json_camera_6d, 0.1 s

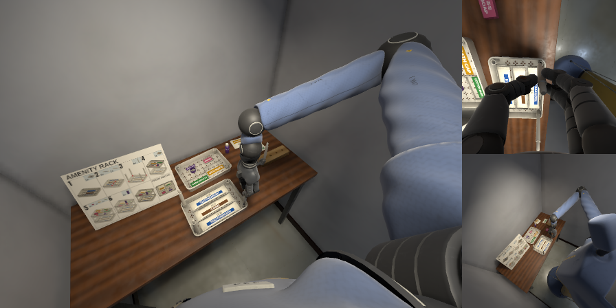R 67 157 794, -1 68 73, 50 63 -59, 4, tips 0 -13 176, 15 13 178, -15 14 178. Base. Head -15 47. Camera 865, 0 -68 -73
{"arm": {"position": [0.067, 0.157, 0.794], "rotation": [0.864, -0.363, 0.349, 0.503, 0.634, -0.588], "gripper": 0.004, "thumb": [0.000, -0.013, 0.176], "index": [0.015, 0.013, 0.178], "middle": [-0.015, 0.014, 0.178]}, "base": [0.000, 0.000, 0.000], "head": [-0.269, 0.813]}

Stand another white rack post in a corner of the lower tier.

{"arm": {"position": [0.067, 0.162, 0.799], "rotation": [0.864, -0.355, 0.357, 0.503, 0.609, -0.613], "gripper": 0.000, "thumb": [0.000, -0.009, 0.174], "index": [0.015, 0.010, 0.176], "middle": [-0.015, 0.010, 0.176]}, "base": [0.000, 0.000, 0.000], "head": [-0.268, 0.814]}
